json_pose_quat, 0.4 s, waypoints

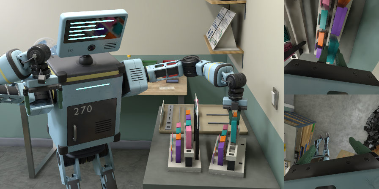R 380 -299 410, 0 -1 -100, 0 -100 1, 110. L 496 566 205, 0 1 -100, 72 69 0, 23. Base. Camera 1685 -597 833, -84 46 -28, 49 87 -3
{"right": {"position": [0.380, -0.299, 0.410], "rotation": [0.003, 1.000, 0.000, -0.001], "gripper": 0.110}, "left": {"position": [0.496, 0.566, 0.205], "rotation": [0.003, -0.394, -0.919, -0.003], "gripper": 0.023}, "base": [0.000, 0.000, 0.000]}

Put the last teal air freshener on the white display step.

{"left": {"position": [0.496, 0.565, 0.196], "rotation": [0.003, -0.398, -0.918, -0.003], "gripper": 0.000}}
